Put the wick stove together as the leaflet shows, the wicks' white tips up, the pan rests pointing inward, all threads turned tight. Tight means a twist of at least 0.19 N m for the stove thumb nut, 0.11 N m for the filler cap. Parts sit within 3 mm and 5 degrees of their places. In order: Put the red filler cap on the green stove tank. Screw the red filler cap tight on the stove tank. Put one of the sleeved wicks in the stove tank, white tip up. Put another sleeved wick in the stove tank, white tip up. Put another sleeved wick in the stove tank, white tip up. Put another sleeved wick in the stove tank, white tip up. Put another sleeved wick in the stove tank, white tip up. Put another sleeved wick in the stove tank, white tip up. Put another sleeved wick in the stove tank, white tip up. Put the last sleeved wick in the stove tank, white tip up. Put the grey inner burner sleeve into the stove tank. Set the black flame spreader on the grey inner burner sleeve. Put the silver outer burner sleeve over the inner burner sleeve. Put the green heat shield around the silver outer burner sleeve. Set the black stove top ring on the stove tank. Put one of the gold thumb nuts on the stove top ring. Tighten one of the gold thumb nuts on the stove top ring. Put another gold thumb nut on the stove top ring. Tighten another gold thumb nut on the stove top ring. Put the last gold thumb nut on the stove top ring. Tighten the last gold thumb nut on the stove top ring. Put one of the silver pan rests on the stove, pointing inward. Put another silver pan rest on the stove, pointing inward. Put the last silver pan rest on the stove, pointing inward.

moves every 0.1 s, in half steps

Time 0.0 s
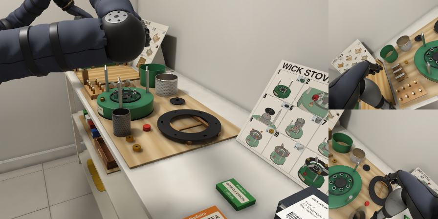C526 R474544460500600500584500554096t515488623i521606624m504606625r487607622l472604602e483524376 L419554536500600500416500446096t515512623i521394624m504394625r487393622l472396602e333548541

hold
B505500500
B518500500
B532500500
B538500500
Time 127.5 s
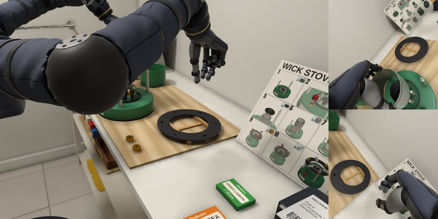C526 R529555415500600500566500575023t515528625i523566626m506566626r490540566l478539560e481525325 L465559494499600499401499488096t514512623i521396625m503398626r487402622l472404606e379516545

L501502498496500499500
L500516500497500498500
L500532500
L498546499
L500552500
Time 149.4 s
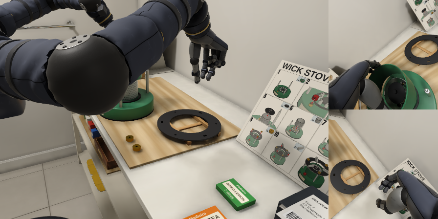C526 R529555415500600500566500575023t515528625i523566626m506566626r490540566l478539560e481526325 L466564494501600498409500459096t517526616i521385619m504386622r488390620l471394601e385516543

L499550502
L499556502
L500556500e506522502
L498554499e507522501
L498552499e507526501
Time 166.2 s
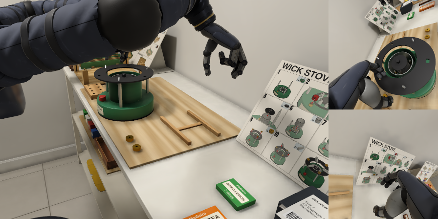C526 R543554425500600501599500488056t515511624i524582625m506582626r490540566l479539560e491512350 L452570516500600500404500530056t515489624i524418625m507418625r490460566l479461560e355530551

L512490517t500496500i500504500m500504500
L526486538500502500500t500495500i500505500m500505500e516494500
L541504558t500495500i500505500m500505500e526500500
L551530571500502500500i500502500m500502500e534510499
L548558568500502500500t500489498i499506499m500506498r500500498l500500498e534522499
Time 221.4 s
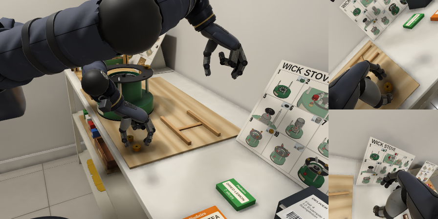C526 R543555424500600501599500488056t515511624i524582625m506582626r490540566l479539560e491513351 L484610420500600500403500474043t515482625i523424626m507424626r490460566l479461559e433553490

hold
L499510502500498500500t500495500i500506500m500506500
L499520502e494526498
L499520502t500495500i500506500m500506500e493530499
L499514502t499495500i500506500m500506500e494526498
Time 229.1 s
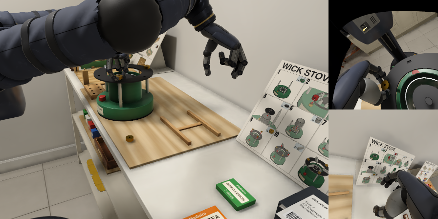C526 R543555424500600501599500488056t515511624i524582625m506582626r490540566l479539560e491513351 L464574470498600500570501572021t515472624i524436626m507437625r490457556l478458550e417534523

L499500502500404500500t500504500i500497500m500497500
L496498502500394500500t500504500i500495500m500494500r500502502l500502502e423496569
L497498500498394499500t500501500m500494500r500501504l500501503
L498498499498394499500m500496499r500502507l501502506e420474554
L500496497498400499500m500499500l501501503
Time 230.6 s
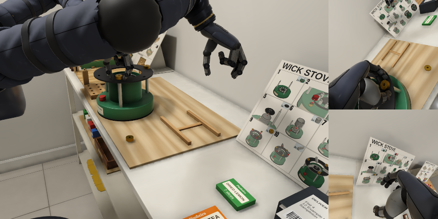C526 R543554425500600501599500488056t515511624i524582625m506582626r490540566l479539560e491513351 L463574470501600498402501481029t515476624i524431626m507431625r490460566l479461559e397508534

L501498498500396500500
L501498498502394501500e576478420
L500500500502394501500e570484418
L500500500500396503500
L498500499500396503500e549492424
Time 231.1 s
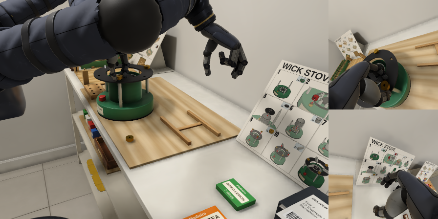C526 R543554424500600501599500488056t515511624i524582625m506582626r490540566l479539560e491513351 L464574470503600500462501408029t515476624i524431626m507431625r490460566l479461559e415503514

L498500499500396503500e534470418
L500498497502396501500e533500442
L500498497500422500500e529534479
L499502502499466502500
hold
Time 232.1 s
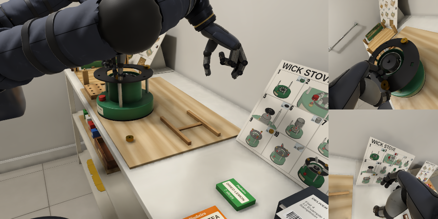C526 R543555424500600501599500488056t515511624i524582625m506582626r490540566l479539560e491513351 L464574470501600501534501406027t515475624i524433626m507432625r490460566l479461559e423504503

L500500500500504500500t500496500i500507499m500505500
L500500500500504500500t500496500m500505500
Lt500499500i499502500m500501500
L498500499500510500500t500497499i499503499m500502499
L498500499500546500500t500492498i499505499m499504498r500500498l500499498e482466504
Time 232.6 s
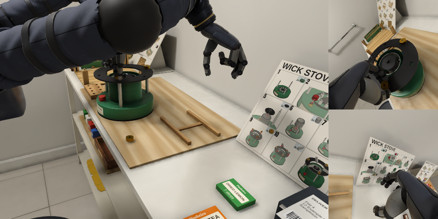C526 R543555425500600501599500488056t515511624i524582625m506582626r490540566l479539560e491513351 L464574470501600501530501404020t516472624i524437626m507436626r490460566l479461559e422504503

L500500500500584500500t500488497i499507498m499506498r500500497l501500497
L498498499500600500500i499507498r500500497l501499497
L497498500500604500500t500487496i499508497m500507497r500500497l501499497
L497500500500604500500i498509497r500500497
L497498500498604499500r500500497l500500498
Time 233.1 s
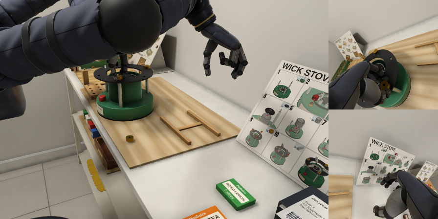C526 R544555425500600501599500488056t515511624i524582625m506582626r490540566l479539560e491513351 L464574470501600500443501418017t516470624i524439625m506437625r490460561l479460555e411499516

L497498500498604499500r500500497l500500498
L497498500500602500500i499508498l500500498e427526580
L497498500500600500500r500499498l500499498
L497498500498598499500e431534562
L499498502498590499500
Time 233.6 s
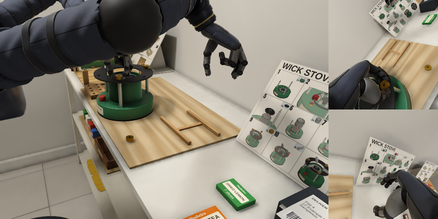C526 R544555425500600501599500488056t515511624i524582625m506582626r490540566l479539560e491513351 L463574470500600499400500500017t516470624i524438626m506437625r490459558l479459552e393506535

L499498502498580499500r499499499l500499499
L499498502497574500500
L499498502497572500500e486530517
L500498503499570502500t500488497r500499499
L500498503499570502500
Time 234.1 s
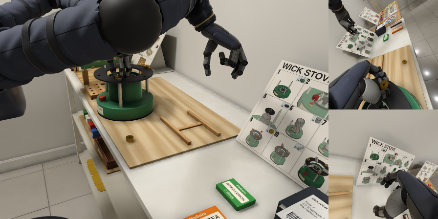C526 R543555424500600501599500488056t515511624i524582625m506582626r490540566l479539560e491513351 L463574470500600499424500566017t515470624i524438626m506437625r490458557l478458551e388515541

L500500503499576502500e527556501
L502500501499582502500
L502500501499592502500
L502500501499600502500e570540463
L502500501499602502500
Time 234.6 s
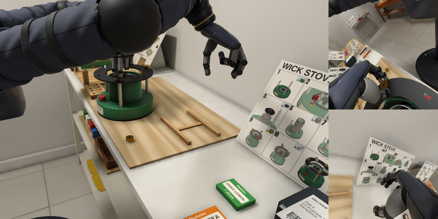C526 R543554425500600501599500488056t515511624i524582625m506582626r490540566l479539560e491513351 L463574470499600500497500600017t515470624i524439626m506437625r490458556l478458551e400529537

L500500500499604502500e577514441
L500500500500604503500
L500500500502602501500
L501498498502574501500e546496447
L500498500500532503500
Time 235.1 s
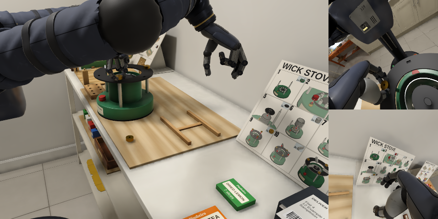C526 R544555424500600501599500488056t515511624i524582625m506582626r490540566l479539560e491513351 L464574471499600500576500565017t516470624i524439626m506437625r490458556l478458551e418531522

hold
hold
L500498500502498501500t500488497m500506498r500499500
L500498500502490501500t500495499i499503499m500503499
L500500500500454500500t500501500i500499500m500499500r500501500
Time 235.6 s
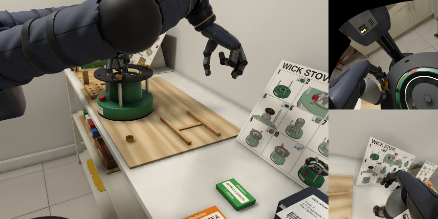C526 R543555424500600501599500488056t515511624i524582625m506582626r490540566l479539560e491513351 L463574471498600501576501565018t515471624i524439626m506437625r490457556l478458551e418531521

L498500499500416500500t500502500i500498500m500498500r500501500e447502558
L497500500498400499500t500503500i500497500m500497500
L499500502498396499500t500503500i500496500m500496500e424488565
L498500499500396500500
L498498499500398500500i500495500r500500502l500501501e422468548
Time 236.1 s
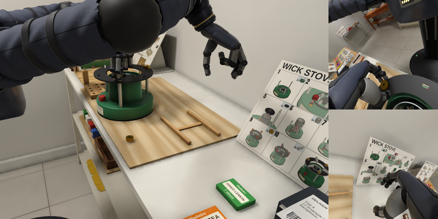C526 R543555425500600501599500488056t515511624i524582625m506582626r490540566l479539560e491513351 L463574470498600500496500600027t515475624i524434626m506432625r490458556l478458551e401529537

L498498499498404499500i500497500r500500504l500501503
L498498499498410499500r500501503l501502504e444432517
L498498499498418499500i499500500r500501506l500500504
L498498499498426499500l500501502
L498500499500432500500r500501505l500500502e486426479
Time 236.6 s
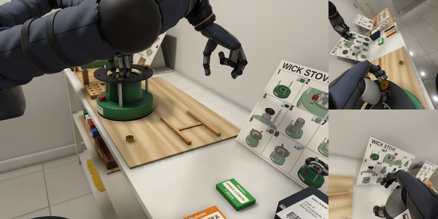C526 R543554424500600501599500488056t515511624i524582625m506582626r490540566l479539560e491513351 L463574470500600498424501565029t515475624i524431626m506431625r490459563l478460556e388512540

L498500499500434500500r500500502
L500500497500432500500r500500501l500500502e511474483
L500500497500432500500r500500501e524518496
L502500501500426500500l500500502e537522491
L502500501500414500500
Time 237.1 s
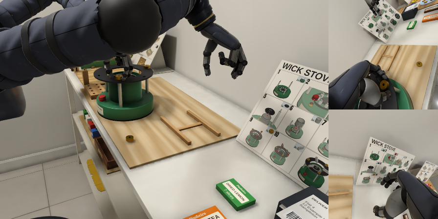C526 R543554425500600501599500488056t515511624i524582625m506582626r490540566l479539560e491513351 L463574470500600498400500506029t515475624i523431626m506431625r490460566l478460558e391507536

L502500497500404500500l501500501
L502500497502398501500e575466424
L501498498502396501500l501501501
L500498500502394501500
L500500500502394501500e562482414
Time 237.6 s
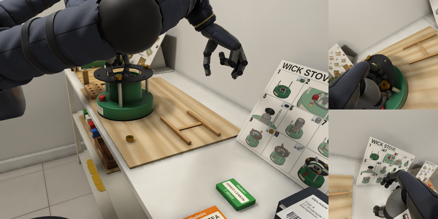C526 R543555424500600501599500488056t515511624i524582625m506582626r490540566l479539560e491513351 L464574470502600499437501422029t515475624i523431626m506431625r490460566l479461560e410501518

L500502500502396501500e551484418
L500500500500396503500
L500500500499396502500e538510446
L499500502500412500500e532526469
L499500502502452501500
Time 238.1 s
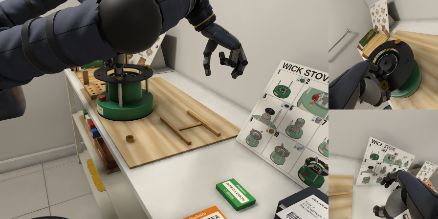C526 R543555424500600501599500488056t515511624i524582625m506582626r490540566l479539560e491513351 L464574470502600501526501403029t515475624i523431626m506431625r490460566l479461560e421502503

hold
L498500499
hold
hold
L500500500498502499500t500497500i500504500m500503500
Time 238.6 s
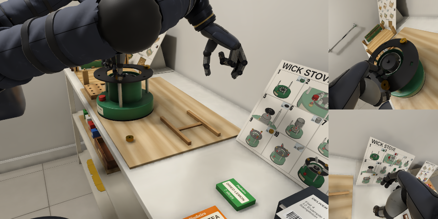C526 R543555424500600501599500488056t515511624i524582625m506582626r490540566l479539560e491513351 L463574470501600502532501405029t515475624i523431626m506431625r490460566l479461560e422503502

Lt500495500i500507500m500505500
L499500502500504500500t500495500m500505500
Lt500496500i500503499m500505500
R500500500 L500500500500504500500t500498500i500503499m500501500
L501500498500510500500t501493498i499506498m500502498r500500498l500500498
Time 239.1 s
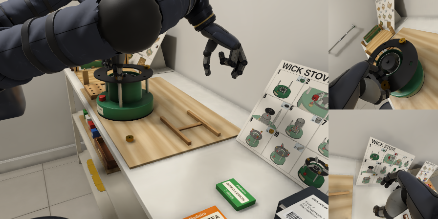C526 R543555424500600501599500488056t515511624i524582625m506582626r490540566l479539560e491513351 L463574470501600501529501404020t515471625i524436626m506437626r490460566l479461560e422503503

L500500500500544500500t501490497i499507498m500504498r500500497l500500497e482470504
L500500500500582500500r500500497l501500497
L497498500500600500500r500500497l501499497
L499498502500602500500t501490497m500505498r500500497
L500500500500602500500t500489497i499507498m500506498r500500497l500500498
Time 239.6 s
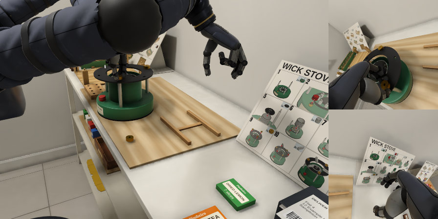C526 R543555425500600501599500488056t515511624i524582625m506582626r490540566l479539560e491513351 L463574470501600500459501409018t516470624i524437625m506437625r490460562l479460555e414498512

L498498499500602500500t500487496i499508498r500500497l500500498
L498498499500602500500m500506498l500500498
L500500500500602500500r500499497l500499498e428524578
L499500502498600499500l500499498
L497498500498596499500t501488497i498507498
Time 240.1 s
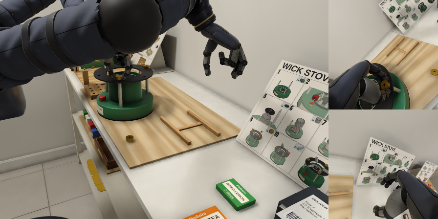C526 R543555425500600501599500488056t515511624i524582625m506582626r490540566l479539560e491513351 L463574470501600499402501482017t515470624i524438625m506437625r491459558l479460552e396504532

L497498500500588500500r499499499l500499499e448528543
L500500500500578500500m500506497
L500500500499572502500r499499499l500499499
L499500502499570502500
L499500502497570500500e501538511
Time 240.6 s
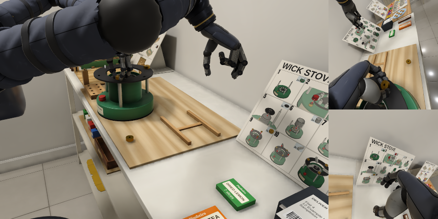C526 R543555424500600501599500488056t515511624i524582625m506582626r490540566l479539560e491513351 L463574470500600499416500554017t516470624i524437626m506437625r490458556l478458551e388513541

L500500500500570500500t500488496r500498499
L500500500500576500500
L499500502500584500500
L499500502500592500500e550548481
L500500500500598500500t500490497i499507498
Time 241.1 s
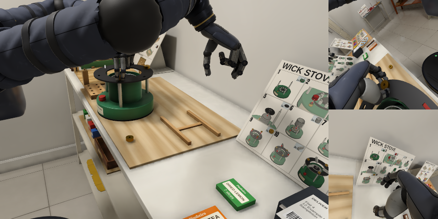C526 R544555425500600501599500488056t515511624i524582625m506582626r490540566l479539560e491513351 L463574471499600499476501597017t515469624i524437626m506436625r490457556l478458551e396527540

L500500500500602500500t500489497i499508498e577524451
L500500500500602500500t500490497i499507498m500506498
L500500500501602498500
L500500500501602498500e570498430
L500500500503572500500t500488497i499507498
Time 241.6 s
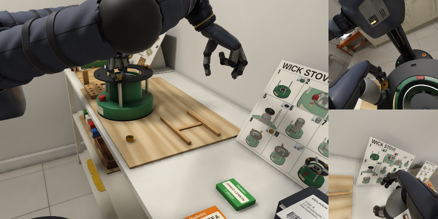C526 R543555425500600501599500488056t515511624i524582625m506582626r490540566l479539560e491513351 L464574470499600499566502575018t515470624i524438626m506437625r490457556l478458551e416531524

L500498500503530500500
hold
L499500502
Lt500491497i499505498m500504498
Lt500496499i499502499m500502499
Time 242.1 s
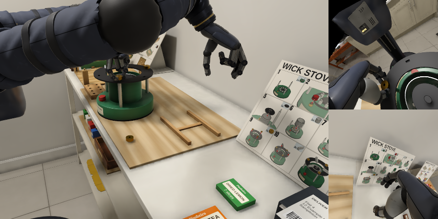C526 R543555425500600501599500488056t515511624i524582625m506582626r490540566l479539560e491513351 L464574470499600500575501566017t515470624i524438626m506437625r490457556l478458551e418531522

L499500502502496501500t501500500i500499500m500499500
L499500502500466500500t500502500i500498500m500498500
L499500502500426500500t500503500i500497500m500497500
L496500502500404500500t500504500i500497500m500496500e434494565
L497498500498398499500i500497500
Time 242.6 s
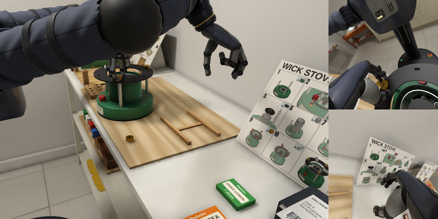C526 R544555425500600501599500488056t515511624i524582625m506582626r490540566l479539560e491513351 L463574471498600500538500593025t515474624i524434626m506433625r490457556l478458551e410531530

L498498499498398499500t500501500i500496500r500502504l500501503e420482559
L498498499498398499500i500498500
L498500499498402499500r500502507l501502506e433456534
L498500499498408499500i499500500r500500504l500501503
L498498499498416499500r500500504e456424504
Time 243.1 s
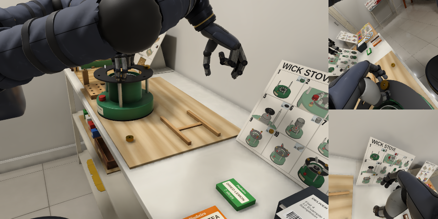C526 R543555425500600501599500488056t515511624i524582625m506582626r490540566l479539560e491513351 L463574471499600499448500585028t515475624i524431626m506431625r490459562l478460556e391521541

L497498498498426499500l500500502
L498498496500432500500r500500502
L500500497500434500500r500500502
L500500500500434500500l501500501e504460478
L500500500500434500500r500501501l501500501e517500491
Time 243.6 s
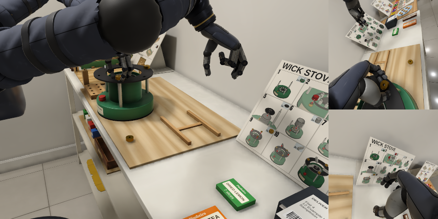C526 R543555424500600501599500488056t515511624i524582625m506582626r490540566l479539560e491513351 L463574470500600499407500536029t515475624i523431626m506431625r490459566l478460558e388503537

L501498498500430500500e532522495
L501500498500418500500l500501501
L501500498500406500500
L502498497500400500500
L501500498502398501500e573470423
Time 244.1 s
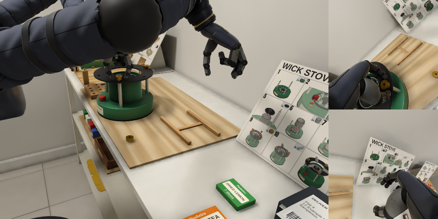C526 R543555425500600501599500488056t515511624i524582625m506582626r490540566l479539560e491513351 L463574470501600498409500458029t515475624i523431626m506431625r490460566l478461559e401503528

L500500500502398501500
L500500500502396501500e564486418
L500502500502396501500e554486418
L500500500502396501500
L500500500500396503500e542510444
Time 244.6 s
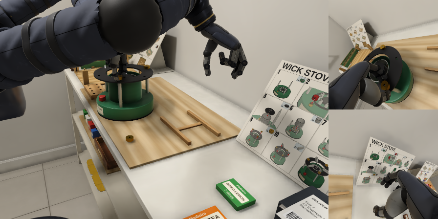C526 R543555424500600501599500488056t515511624i524582625m506582626r490540566l479539560e491513351 L464574470503600501484501401029t515475624i523431626m506431625r490460566l478461559e417499508

L498500499499404502500e537524460
L500500500500442500500
L499502502499480502500
hold
hold
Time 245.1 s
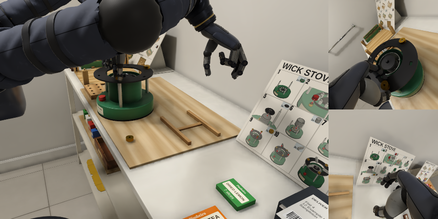C526 R543555425500600501599500488056t515511624i524582625m506582626r490540566l479539560e491513351 L464574470501600501530501405029t515475624i523431626m506431625r490460566l478461559e422503503

L500500500500502500500t500497500i500505500m500504500
L501500498500504500500t500496500m500505500
Lt500496500i500506500m500505500
L500498500500504500500t500496500i500505500m500505500
Lt500499500i500502500m500501500
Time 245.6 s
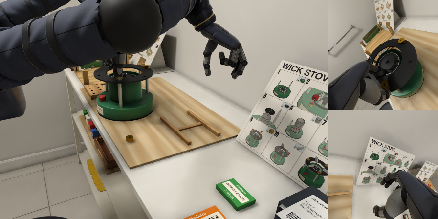C526 R543555425500600501599500488056t515511624i524582625m506582626r490540566l479539560e491513351 L464574470501600501528501404020t515472624i524436626m506436626r490460566l478461559e422502503

L500500500500510500500t501493498i500504498m500502498r500500498l501499499
L500500500500544500500t501487496i499506497m500505497r500500497l501500497e482470504
L498500499500582500500t501486496r500500497l501500497
L497498500501598498500t501489497r500500497l501500497
L499498502500600500500t501491498i499506499m500504499r500500497
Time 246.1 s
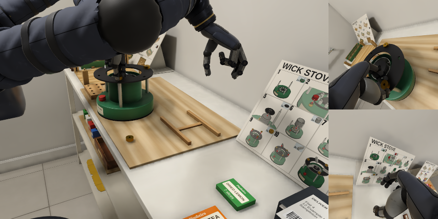C526 R543555424500600501599500488056t515511624i524582625m506582626r490540566l479539560e491513351 L463574470501600501476501403018t515470624i524436625m506437625r490460563l479461556e416498508

L499498502500602500500t501490497i499507498m500505498r500500497l500500498
L499498502498602499500t500488497i499508498m500505498r500500497l500500498
L499500502498600499500m500506498l500500498
L499498502500600500500r500499497l500499498e429526577
L497498500500598500500t500487496
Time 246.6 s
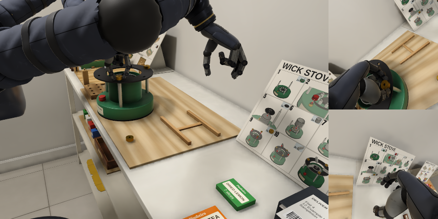C526 R543555425500600501599500488056t515511624i524582625m506582626r490540566l479539560e491513351 L463574470501600499407500465018t516470624i524437625m506437625r490460558l479460553e399502529

L497500500500596500500l500499499e436532559
L499500502498588499500
L499498502498578499500r500499499l500499499
L500500500500572500500
L500500500499570502500e492528514
